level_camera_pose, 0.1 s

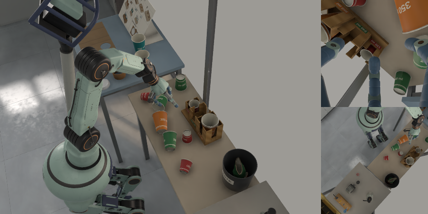R -26 1266 1079, 47 88 -4, -45 28 85, 70, tips 0 -62 147, 54 31 147, 5 -3 135. Base. Camera 1437, -5 77 63, 100 6 0
R493816520547588496455528585070t500500500i500500500m500500500 B500500500

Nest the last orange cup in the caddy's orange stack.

R487820522536593500436525573070m500501500
